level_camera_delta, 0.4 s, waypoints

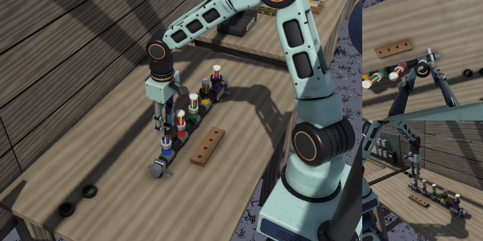R -59 837 951, 0 100 0, -48 0 -88, 44. Base. Camera 1004, -1 65 76, 100 1 0

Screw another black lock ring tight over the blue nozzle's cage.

R500536500500500500495 B500501500
